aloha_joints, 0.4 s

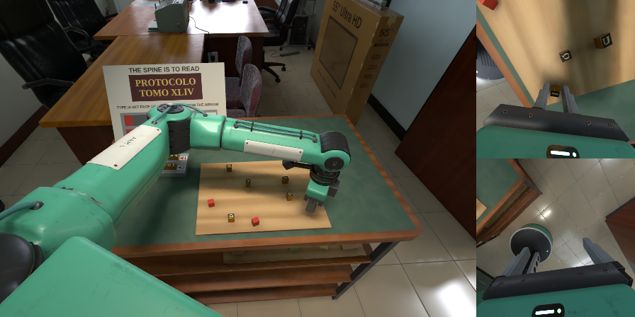R joints 154 79 -131 123 -69 103 -138, 404 -414 324, 0 0 -100, 0 -100 0, 110. L joints 76 18 -90 92 77 -86 -18, 564 2 32, -1 0 -100, 100 -5 -1, 26. Torso joints 557. Base. Head 25 45. Camera 128 32 601, 64 30 -71, 42 -91 0
[1.326, 0.312, -1.577, 1.605, 1.337, -1.497, -0.315, 0.24, 2.690, 1.379, -2.286, 2.145, -1.203, 1.799, -2.406, 1.00, 0.557, 0.000, 0.000, 0.000, 0.437, 0.783]

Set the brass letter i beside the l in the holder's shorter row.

[1.327, 0.311, -1.579, 1.606, 1.334, -1.500, -0.311, 0.08, 2.690, 1.379, -2.286, 2.145, -1.203, 1.799, -2.406, 1.00, 0.557, 0.000, 0.000, 0.000, 0.436, 0.783]
